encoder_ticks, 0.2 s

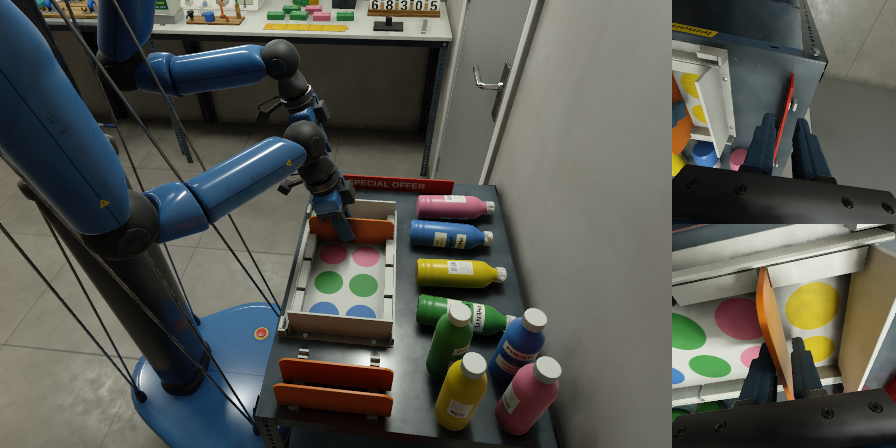R joints -49 -1 95 -15 -81 50, 385 46 902, 34 0 -94, 0 100 0, 22. L joints 4 -32 131 2 -79 -4, 312 225 970, 34 0 -94, 0 100 0, 22. Torso joints 829. Base. Camera 442 -555 1517, -9 71 -70, 99 12 -2
1493,2033,3128,1878,1131,2611,22,2092,1679,3543,2066,1149,2001,22,829,0,0,2048

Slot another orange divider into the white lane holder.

1493,2033,3171,1879,1091,2600,22,2092,1679,3543,2066,1149,2001,22,829,0,0,2048
